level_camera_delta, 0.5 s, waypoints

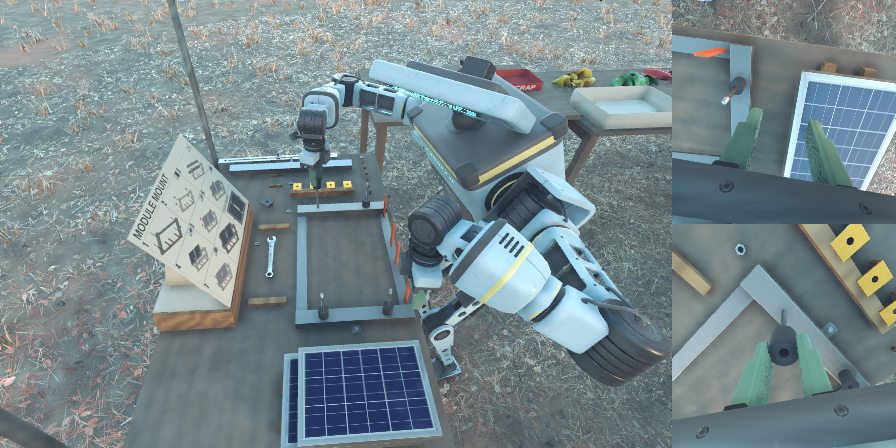R -67 696 953, 1 100 -1, 44 0 90, 25. L 164 620 446, -1 100 0, -3 0 -100, 42. Base. Camera 1643, 0 69 73, 100 0 0

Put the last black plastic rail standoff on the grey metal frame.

R501544500500500500476 L500500500 B500500500
